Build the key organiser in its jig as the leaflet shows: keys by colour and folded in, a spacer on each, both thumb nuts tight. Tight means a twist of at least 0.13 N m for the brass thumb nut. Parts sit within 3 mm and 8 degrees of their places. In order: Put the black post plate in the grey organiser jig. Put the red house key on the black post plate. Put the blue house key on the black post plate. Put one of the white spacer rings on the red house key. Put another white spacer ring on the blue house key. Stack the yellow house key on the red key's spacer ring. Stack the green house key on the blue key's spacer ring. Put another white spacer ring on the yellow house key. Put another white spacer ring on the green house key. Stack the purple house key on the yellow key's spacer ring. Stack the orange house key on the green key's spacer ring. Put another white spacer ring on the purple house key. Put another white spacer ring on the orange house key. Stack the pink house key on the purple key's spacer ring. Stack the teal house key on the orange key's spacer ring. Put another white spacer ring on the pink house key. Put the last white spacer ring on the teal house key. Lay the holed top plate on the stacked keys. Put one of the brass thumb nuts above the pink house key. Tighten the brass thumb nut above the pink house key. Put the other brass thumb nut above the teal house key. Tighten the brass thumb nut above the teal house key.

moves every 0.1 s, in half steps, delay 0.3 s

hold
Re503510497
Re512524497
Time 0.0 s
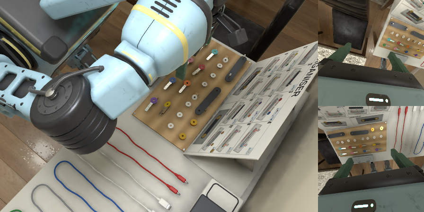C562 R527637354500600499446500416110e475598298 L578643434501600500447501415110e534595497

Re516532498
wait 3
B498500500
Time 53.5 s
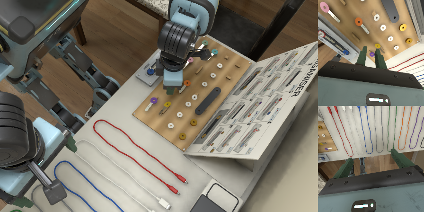C562 R457637286501600499445500416110e389616271 L518687358501600501492501400024e542632430

L502530444498518499500
L501518471
hold
hold
L502502500500500500500
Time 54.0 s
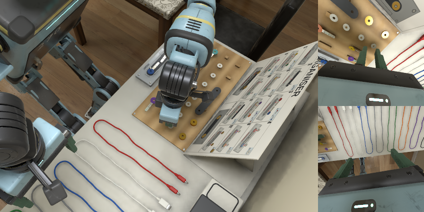C562 R457637286501600499446500416110e388616271 L518695340501600501474501404024e535636415

hold
L500500500
L500500500
L501508498
L502518493
L500520494
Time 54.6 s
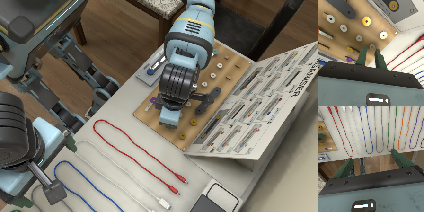C562 R457637286501600499446500416110e388616271 L518695339501600501474501404024e534637414

L500518498
L500514500
L500508500
hold
L500502500
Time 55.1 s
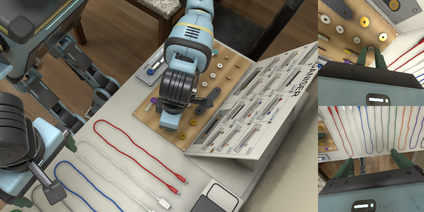C562 R457637286501600499446500416110e388616271 L519700338501600501474501404024e534640414

L500500500500500500487
hold
hold
hold
hold
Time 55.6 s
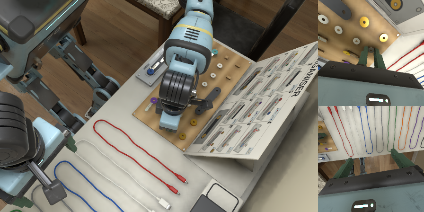C562 R457637286501600499446500416110e388616271 L519700338501600501474501404015e534640414

L500500500500500500494
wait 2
L500488500
L499476502500502500500
L493460522500514500500e513472519
L487454547500528500500e524466539
L477466574500544500500
L470484594500558500500
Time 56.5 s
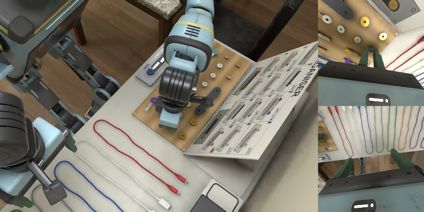C562 R457637286501600499446500416110e388616271 L518695340501600500469501405015e535637415

L467494605500564500500
L465498608502566500500
L467500605502566501500e521496575
L468502601502562501500e516494572
L472502584500550502500
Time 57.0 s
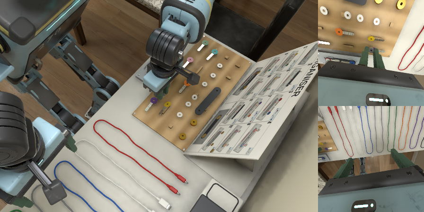C562 R457637286501600499446500416110e389617271 L510690365502600499426501433015e543634434

L480502559500536502500
L489502532502520500500
hold
hold
hold
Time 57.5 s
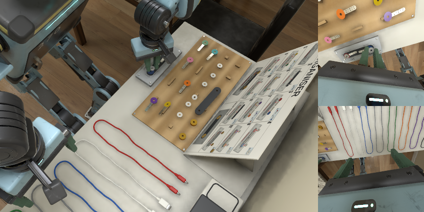C562 R457637286501600499446500416110e388616271 L504690384501600500405501468015e546633448

L498506507
L495512512
L496514509
L499512504
L500510502
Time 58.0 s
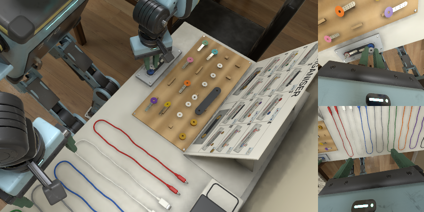C562 R457637286501600499446500416110e388616271 L503692385501600500405501468015e546634449

L500512500
L500522500
L500530500
L500524500
L500512500
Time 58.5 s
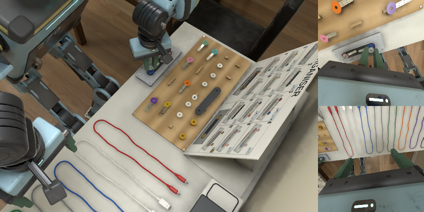C562 R457637286501600499446500416110e388616271 L503696386501600500405501468015e546637449

L500504500
hold
hold
L500500500500500500510
L500500500500500500509
hold
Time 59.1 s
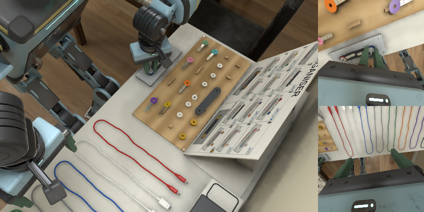C562 R457637286501600499446500416110e388616271 L503699386501600500405501468015e546639449

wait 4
L500498500
L500484500
L500462500
L503458489498494499539
L511474468494484493500e499478482
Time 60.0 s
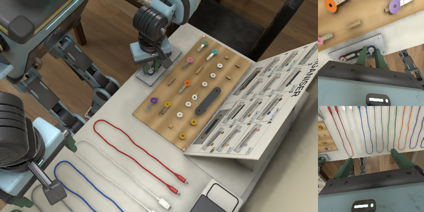C562 R457637286501600499446500416110e388616271 L503699386501600500405501468024e546638449

L517490444489470488500e495486462
L523498420482456486500e491494449
L528500406475448484500
L529502404473448484500
L526506415474454488500
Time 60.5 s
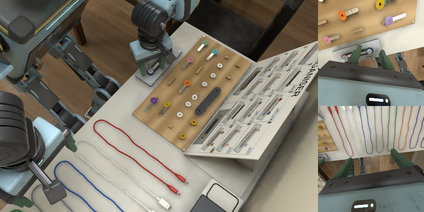C562 R457637286501600499445500416110e388616271 L506692377508600494412504453063e545634442

L518518433479464491500
L512520458486478493500
hold
L501502498498498499500
hold
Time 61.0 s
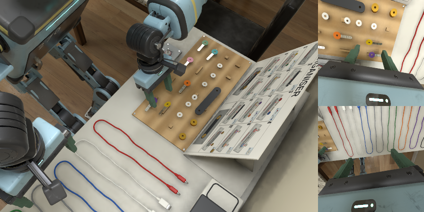C562 R457637286501600499445500416110e389616271 L512694355525595480439499421063e542637430

hold
L501510498498502500500
L505522497498502499500
L507524496
L505522495
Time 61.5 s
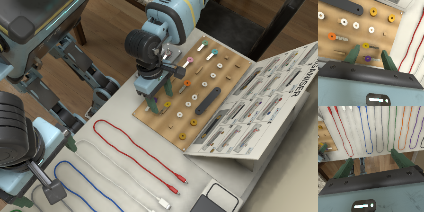C562 R457637286501600499446500416110e389616271 L513695354526594478440498420063e542638430

L503516497
L501510498
L502504500
hold
L500500500500502500486
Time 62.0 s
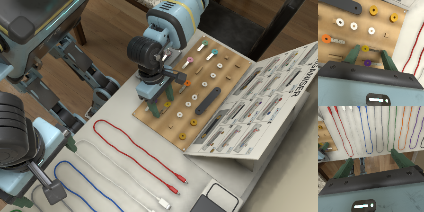C562 R457637286501600499446500416110e389616271 L514700353527594478440498420063e542641430

Le500492498
L500500500500500500500
hold
hold
L500500500500500500492
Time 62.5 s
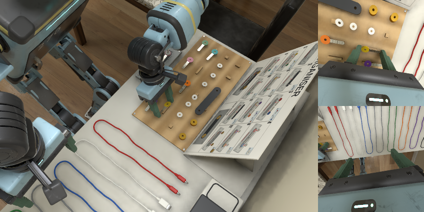C562 R457637286501600499446500416110e388616271 L514701353527594477439498421055e542640430

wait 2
L497488503
L496476509
L498460525503500503500
L502454547509500510500
L507464575515500517500
L508480597518502520500e518484580
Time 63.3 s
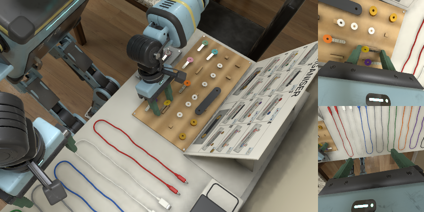C562 R457637286501600499446500416110e388616271 L514697355526594478439498421055e542638432

L508492603520502522500
L508498605520500522500
L508500605520500522500
L508502603520502522500
L505502585517502518500
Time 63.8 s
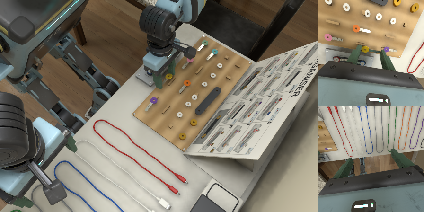C562 R457637286501600499446500416110e388616271 L515690377510599491439499421055e547635453

L505502561514500513500e496496549
L502500531
hold
L500500500
hold
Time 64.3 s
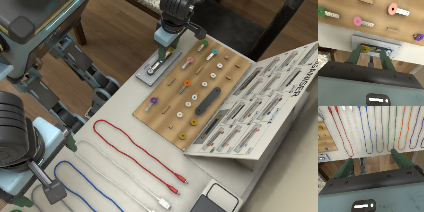C562 R457637286501600499446500416110e389616271 L517690399494600505439501421055e546635469

hold
hold
L493508506501500504500
L486514510503500505500
L490514509
L495510503
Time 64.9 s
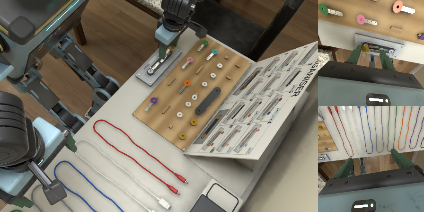C562 R457637286501600499446500416110e389616271 L517690400494600506439501421055e546635470

L498510500
L500512500
L500520500
L500528500
L500522500
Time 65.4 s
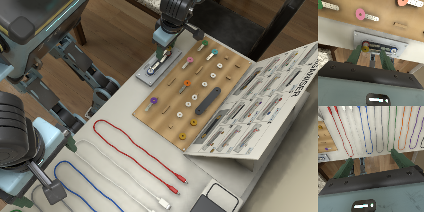C562 R457637286501600499446500416110e389616271 L515694401492599507439501421055e546637470

L500510500
L500504500
hold
hold
hold
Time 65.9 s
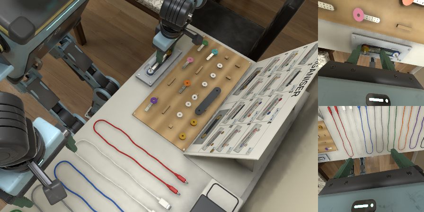C562 R457637286501600499446500416110e389616271 L515699401492599507439501421055e546640470

hold
L500500500500500500510
L500500500500500500508
hold
hold
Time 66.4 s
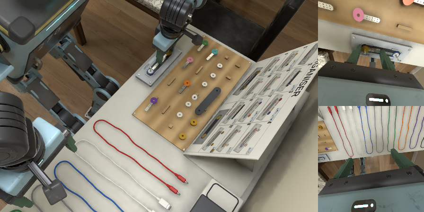C562 R457637286501600499446500416110e389616271 L515699401492599507439501421055e546640470

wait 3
L500498500
L500496500
L501480498
L505460497500502500468
L517456504498514500500
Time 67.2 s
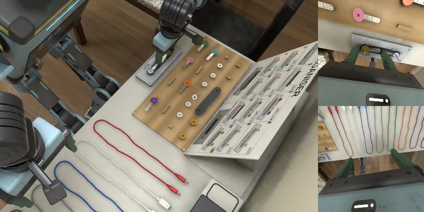C562 R457637286501600499446500416110e389616271 L515698401492599507439501421063e546640470

L532466513496530499500
L553480524494550500500e492486541
L570494532491568498500e487492555
L579500536491578496500e485498562
L579502536491580496500e483498556
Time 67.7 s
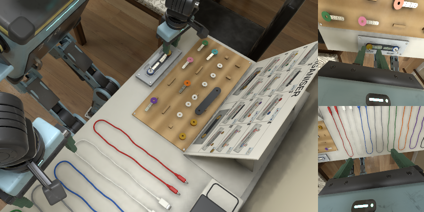C562 R457637286501600499446500416110e389616271 L522689404493600506423499437031e545635475

L579510534493580496500
L579522534495578495500
L565530529495566495500
L549528523497550495500
L528518514499528496500
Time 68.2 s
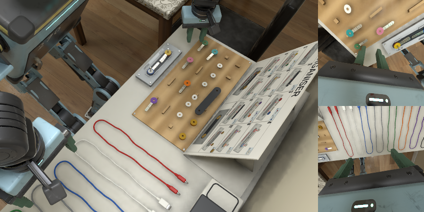C562 R457637286501600499446500416110e388616271 L544692413499600502400499505031e541636489

L511506503500510498500
hold
hold
L497508503500500500500
L495516503500502500500
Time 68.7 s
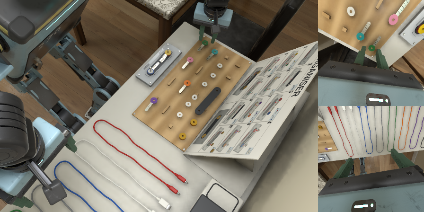C562 R457637286501600499445500416110e388616271 L551696416501600500404501529031e539637493

L497520503
L500518502
L500514500
L500508500
hold
hold
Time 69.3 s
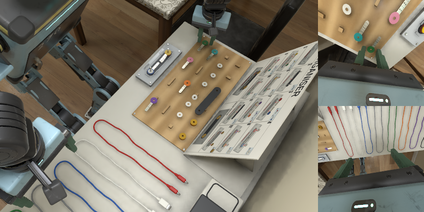C562 R457637286501600499446500416110e388616271 L550700417501600501405501530031e539639493

L500500500500500500485
hold
hold
hold
hold
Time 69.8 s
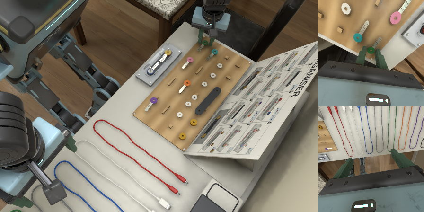C562 R457637286501600499446500416110e388616271 L550701417501600500405501530020e539639493

L500500500500500500494
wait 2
L500488500
L498476499500502500500
L490460492500520500500
L480454486500540500500e505480488
L468464479500564500500e508478483
L458482473500582500500
